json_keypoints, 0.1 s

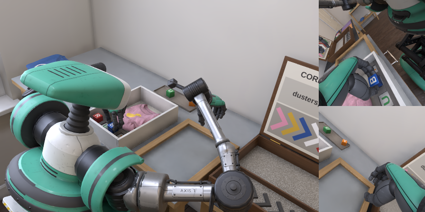R 544 -172 164, 9 1 -100, 99 12 9, 34, tips 15 22 125, 21 71 125, 4 71 125, -13 71 121, -28 74 109. L 352 127 75, -1 -1 -100, 4 100 -1, 25, tips 14 -26 124, 23 -66 125, 6 -66 125, -10 -43 56, -22 -42 51. Base. Camera -279 -724 873, 60 57 -56, 70 -72 2
{"right": {"points": [532.9, -173.1, 283.5, 517.3, -174.7, 161.6, 570.2, -168.5, 166.5], "thumb": [15.3, 22.5, 124.5], "index": [21.0, 70.9, 125.4], "middle": [3.9, 71.1, 125.1], "ring": [-12.6, 71.3, 121.2], "little": [-27.6, 73.5, 108.8]}, "left": {"points": [352.3, 128.2, 195.5, 352.6, 149.8, 75.3, 350.9, 104.7, 75.7], "thumb": [14.2, -25.8, 123.9], "index": [23.4, -66.0, 125.3], "middle": [6.4, -65.8, 125.0], "ring": [-10.0, -42.8, 56.1], "little": [-21.9, -41.9, 50.5]}, "base": [0.0, 0.0, 0.000]}

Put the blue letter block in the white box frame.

{"right": {"points": [533.5, -173.0, 283.4, 517.8, -174.7, 161.4, 570.6, -168.4, 166.3], "thumb": [15.3, 22.6, 124.5], "middle": [3.9, 71.5, 126.0], "ring": [-12.2, 71.8, 121.7], "little": [-27.6, 73.6, 108.7]}, "left": {"points": [353.3, 128.4, 196.8, 353.1, 142.4, 76.7, 352.0, 112.3, 77.0], "thumb": [15.5, -39.6, 120.7], "index": [22.9, -59.5, 123.7], "middle": [5.7, -59.3, 123.4], "ring": [-10.2, -42.7, 56.1], "little": [-21.2, -41.1, 51.2]}}
